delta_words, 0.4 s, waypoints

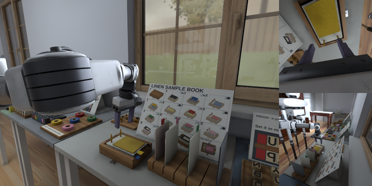R -69 262 610, -13 99 10, -66 -1 -75, 66. Base. Camera 392, 0 21 98, 100 1 0

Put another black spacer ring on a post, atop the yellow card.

R left 12 down 29 away 91 tipnear 2 cw 7 tipright 2 close 40 B500500500
